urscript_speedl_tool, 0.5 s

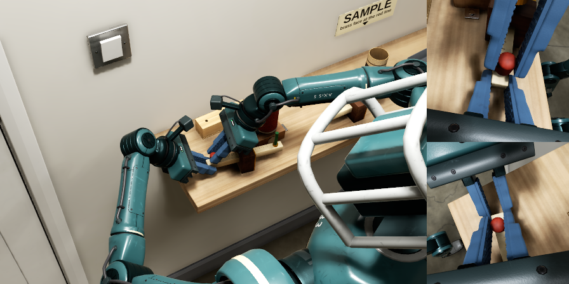R 8 1017 820, -55 83 -12, -24 -2 97, 16. L -6 1057 816, 71 66 24, 31 1 -95, 17. Base. Camera 1084, 0 76 64, 100 -1 0

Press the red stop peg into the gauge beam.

speedl(in_tool([-0.009, 0.000, 0.013, 0.00, 0.00, 0.00]), a=5) # right
rq_move(254) # right
speedl(in_tool([0.006, 0.001, -0.004, 0.00, 0.00, 0.00]), a=5) # left
rq_move(255) # left
set_base([0.000, 0.000, 0.000])
